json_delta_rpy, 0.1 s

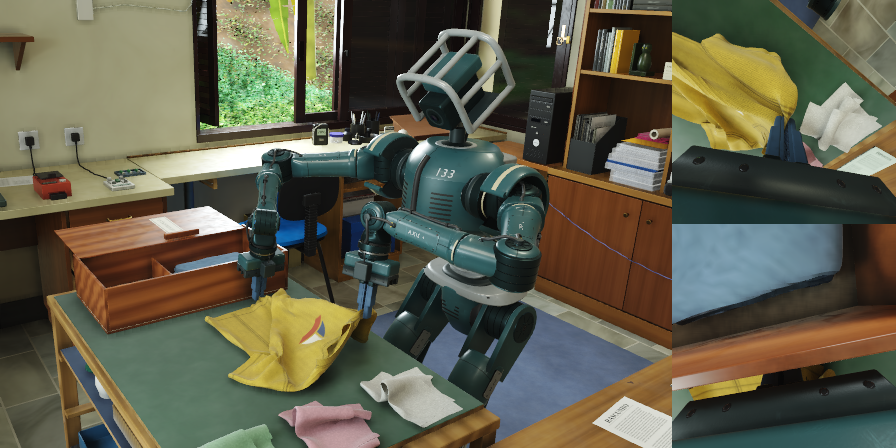R 463 -230 34, 1 -17 -99, -100 1 -1, 3. L 417 148 131, 17 6 -98, -34 94 0, 3. Base. Camera 1235 1148 764, -56 -76 -32, -81 58 3

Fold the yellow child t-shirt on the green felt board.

{"right": {"position": {"x": 0.0, "y": -0.5, "z": -2.6}, "grip": 0.00}, "left": {"grip": 0.02}}
